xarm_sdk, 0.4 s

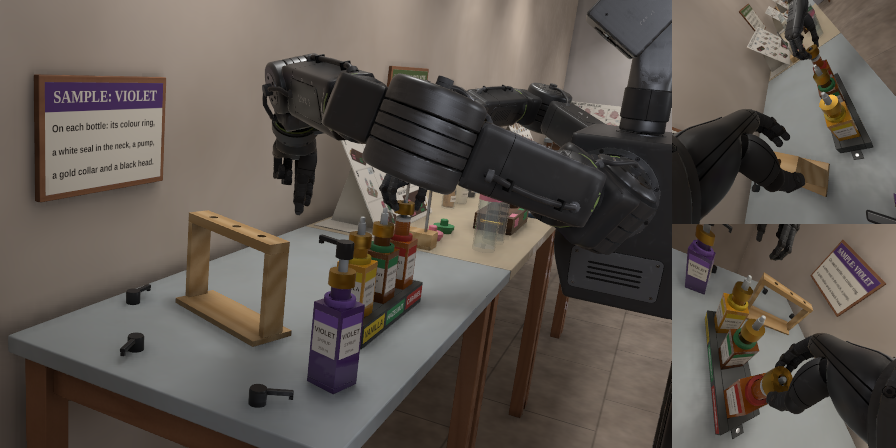R 427 -91 994, 0 0 -100, 76 65 0, 29, tips 12 17 104, 20 58 105, 5 60 105, -8 36 47, -19 35 43. L 484 205 1032, 0 0 -100, -43 90 0, 46, tips 13 -10 105, 20 -69 106, 5 -69 106, -8 -34 56, -18 -33 50. Base. Camera 14 1080 1249, 41 -88 -24, -89 -44 9
right.set_servo_cartesian([427.1, -90.7, 994.2, -179.8, 0.0, 130.7])
right.set_gripper_position(310)
right.move_thumb(11.9, 17.0, 104.4)
right.move_index(20.4, 58.3, 105.5)
right.move_middle(5.2, 59.6, 105.1)
right.move_ring(-8.4, 36.0, 46.8)
right.move_little(-18.5, 35.4, 43.1)
left.set_servo_cartesian([484.4, 205.0, 1032.1, 179.9, 0.0, -154.5])
left.set_gripper_position(485)
left.move_thumb(12.6, -10.1, 104.7)
left.move_index(20.3, -68.9, 105.7)
left.move_middle(5.2, -68.5, 105.6)
left.move_ring(-7.9, -34.0, 55.7)
left.move_little(-18.2, -33.1, 49.6)
base.move(0.0, 0.0, 0.0)

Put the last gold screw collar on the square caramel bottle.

right.set_servo_cartesian([427.3, -90.8, 986.4, -179.8, 0.0, 130.7])
right.set_gripper_position(154)
right.move_thumb(13.7, 35.5, 99.6)
right.move_index(19.1, 49.0, 103.3)
right.move_middle(5.3, 50.1, 102.1)
right.move_ring(-8.5, 35.2, 47.3)
right.move_little(-18.0, 34.6, 43.7)
left.set_servo_cartesian([484.7, 205.0, 1032.0, 179.9, 0.0, -154.5])
left.set_gripper_position(488)
left.move_thumb(12.8, -9.4, 104.7)
left.move_middle(5.2, -68.7, 105.6)
left.move_ring(-7.9, -34.0, 55.8)
left.move_little(-18.1, -33.1, 49.7)
base.move(-0.1, 0.0, 0.0)
